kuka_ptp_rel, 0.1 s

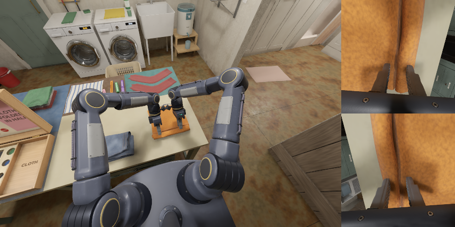R joints 22 61 31 91 -43 78 -55, 396 -187 846, -52 0 -85, 85 0 -52, 28. L joints -11 74 24 76 -26 74 -42, 393 -47 846, -51 0 -86, -86 0 51, 28. Torso joints 554. Base. Head -16 56. Camera 42 -21 1556, 54 -16 -83, -28 -96 0

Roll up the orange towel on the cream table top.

R: GRIP(28.0)
L: PTP_REL {A1 0.03, A2 -0.14, A3 -0.02, A4 0.22, A5 -0.07, A6 -0.23, A7 0.04}
L: GRIP(28.2)
